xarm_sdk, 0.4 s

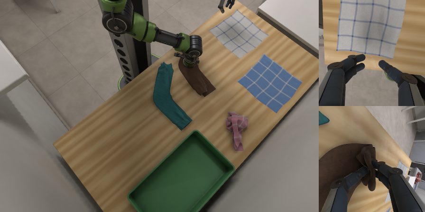R 286 -2 822, -16 64 -75, -19 73 66, 2, tips 0 -15 144, 12 3 147, -12 4 147. L 321 331 904, 21 2 -98, -28 -96 -8, 30, tips 0 24 145, 12 -23 146, -12 -23 146. Base. Camera 441 -624 1750, -16 29 -94, 86 51 1
right.set_servo_cartesian([285.9, -1.6, 822.3, 139.0, 0.2, -165.6])
right.set_gripper_position(13)
right.move_thumb(0.0, -15.4, 143.7)
right.move_index(11.5, 3.2, 146.9)
right.move_middle(-11.5, 4.0, 147.3)
left.set_servo_cartesian([320.7, 330.9, 903.9, -175.6, -11.3, -17.3])
left.set_gripper_position(205)
left.move_thumb(0.0, 24.3, 145.2)
left.move_index(11.5, -23.1, 146.3)
left.move_middle(-11.5, -23.3, 146.4)
base.move(0.0, 0.0, 0.0)

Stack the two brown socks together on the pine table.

right.set_servo_cartesian([288.0, -7.2, 821.3, 153.9, -0.1, -165.6])
right.set_gripper_position(201)
right.move_thumb(0.0, -22.9, 145.6)
right.move_index(11.5, 22.7, 146.4)
right.move_middle(-11.5, 22.3, 146.7)
left.set_servo_cartesian([320.7, 331.1, 903.8, -175.6, -11.3, -17.3])
left.set_gripper_position(203)
left.move_thumb(0.0, 24.0, 145.2)
left.move_index(11.5, -22.9, 146.2)
left.move_middle(-11.5, -23.6, 146.5)
